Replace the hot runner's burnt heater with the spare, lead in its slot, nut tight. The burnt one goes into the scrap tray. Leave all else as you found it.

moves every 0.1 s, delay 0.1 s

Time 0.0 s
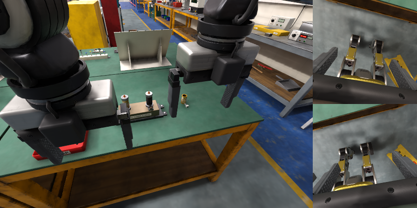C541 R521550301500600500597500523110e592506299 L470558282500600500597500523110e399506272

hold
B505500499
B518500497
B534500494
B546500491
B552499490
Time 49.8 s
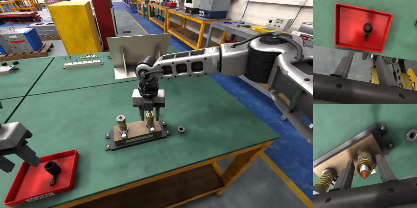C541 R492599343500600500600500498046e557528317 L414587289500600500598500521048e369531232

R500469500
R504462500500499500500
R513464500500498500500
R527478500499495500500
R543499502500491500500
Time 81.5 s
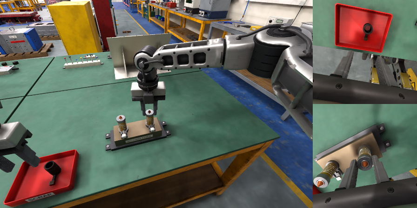C541 R492594343500600500596500473031e558526317 L414587289500600500598500521048e369530232

R500500500500555500500
R500500500500555500500
R500500500500555500500e499493499
R500500500500555500500
R499500500500555500500
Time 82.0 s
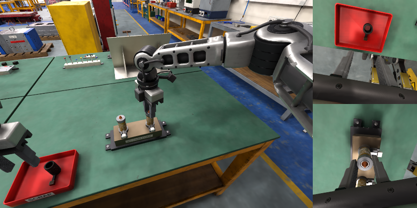C541 R492594343500600500537500407031e557523317 L414587289500600500598500521048e369530232

R499500500500555500500
R500500500501555500500
R500500500501555500500
R500500500500555500500
R500500500500555500500e498493499
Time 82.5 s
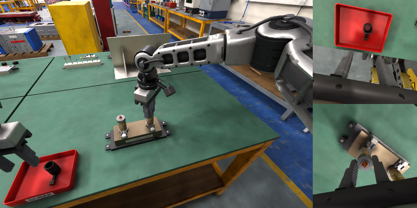C541 R492594343500600500431500427031e557522317 L414587289500600500598500521048e369530232

R500500501500555500500
R500500501500553499500
R500500501500543499500
R500500501500533500500
R500500501501528500500
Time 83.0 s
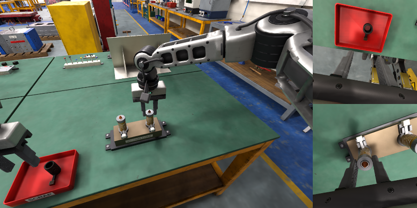C541 R492594343500600500400500494031e556519316 L414587289500600500598500521048e369530232

R500500501501526500500
R500500501500526500500
R500500501500526500500
R500500500500527500500
R500500499500490500500
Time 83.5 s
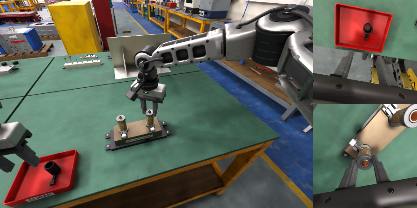C541 R492594343500600500409500542031e556518316 L414587289500600500598500521048e369530232

hold
hold
hold
hold
R500500500500511500500
R500500499500521500500
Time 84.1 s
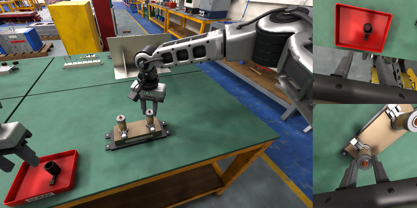C541 R492594343500600500403500526030e556519316 L414587289500600500598500521048e369530232

R500500499500525500500
R500500500500525500500
R499500500499526500500
R500500500500526500500
R500500500501490500500
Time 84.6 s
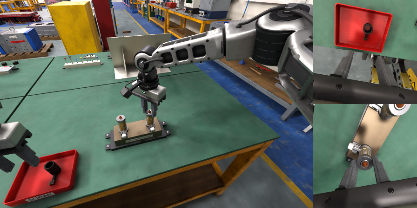C541 R492594343500600500424500565031e555518316 L414587289500600500598500521048e369530232

hold
hold
hold
hold
R500500500500500500520
hold
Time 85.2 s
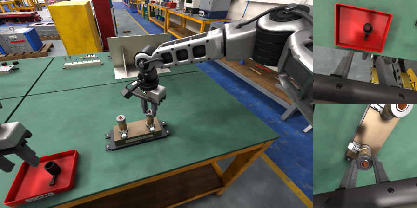C541 R492594343500600501416500555030e556518316 L414587289500600500598500521048e369530232

hold
hold
R500497500
R500492500
R500482500
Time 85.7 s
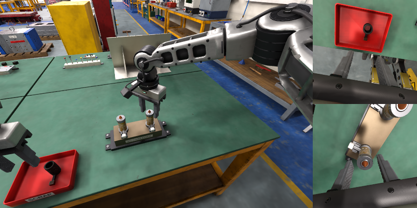C541 R492592343500600501416500555050e556517316 L414587289500600500598500521048e369530232

R501472499
R507469494
R517472486
R526475478
R534478472499500500500
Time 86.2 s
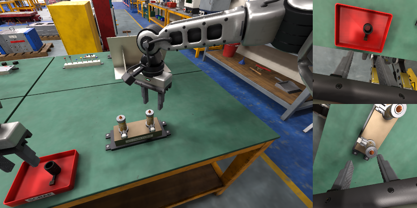C541 R499578337500600501416499555050e565509312 L414587289500600500598500521048e369530232

R536482470
R533486473e536490483
R526490479
R517494485
R509497492
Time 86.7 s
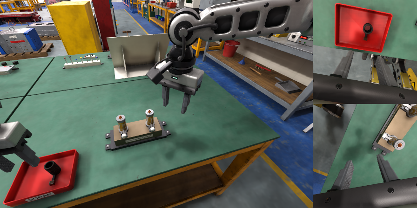C541 R514570324500600500416500554050e582505305 L414586289500600500598500521048e369530232

hold
hold
hold
R500500500
hold
